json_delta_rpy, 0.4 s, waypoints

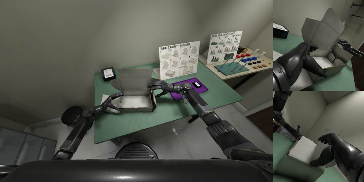R 454 -118 133, 2 81 -59, 1 59 81, 92, tips 18 -5 124, 21 102 125, 4 102 126, -13 102 122, -28 99 105. L 409 107 78, 3 -96 -27, -95 5 -31, 96, tips 15 10 124, 21 -107 124, 4 -107 125, -13 -108 121, -28 -105 101. Base. Head 0 52. Camera 67 -1 644, 62 0 -79, 0 -100 0

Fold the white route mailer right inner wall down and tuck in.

{"right": {"position": {"x": 0.5, "y": 3.1, "z": 5.6}, "rotation": {"roll": 0.2, "pitch": 0.4, "yaw": -0.2}, "grip": 0.95, "thumb": {"thumb_x": -0.3, "thumb_y": 0.7, "thumb_z": -0.1}, "index": {"index_x": -0.1, "index_y": 0.2, "index_z": 0.7}, "middle": {"middle_x": 0.0, "middle_y": 0.2, "middle_z": 0.0}, "ring": {"ring_x": 0.0, "ring_y": 0.1, "ring_z": 0.0}, "little": {"little_x": -0.1, "little_y": -0.1, "little_z": 0.0}}, "left": {"position": {"x": -0.6, "y": -0.5, "z": -8.1}, "rotation": {"roll": -0.3, "pitch": 2.4, "yaw": 0.1}, "thumb": {"thumb_x": 0.0, "thumb_y": -3.8, "thumb_z": 1.0}, "index": {"index_x": -0.3, "index_y": 0.7, "index_z": 0.3}, "middle": {"middle_x": 0.0, "middle_y": -0.1, "middle_z": 0.0}, "ring": {"ring_x": -6.0, "ring_y": 10.9, "ring_z": 2.0}, "little": {"little_x": -0.4, "little_y": 0.1, "little_z": -0.2}}, "base": {"forward": -0.1, "left": -0.1, "turn_left": 0.0}, "head": {"pan": 0.1, "tilt": 0.0}}
